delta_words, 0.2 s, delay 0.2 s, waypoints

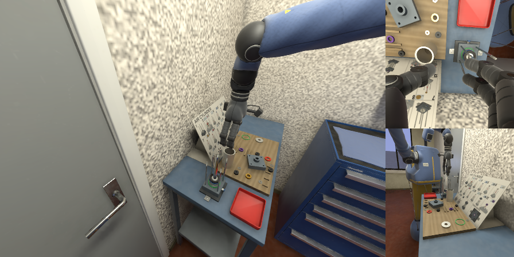R 159 361 461, -1 100 -1, -53 -2 -85, 48, tips 0 -36 176, 15 35 178, -15 34 178. Base. Camera 619, 0 55 83, 100 0 0

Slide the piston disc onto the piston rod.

R right 38 down 14 away 38 cw 1 tipright 1 close 1t500500500i500500500m500500500 B500500500
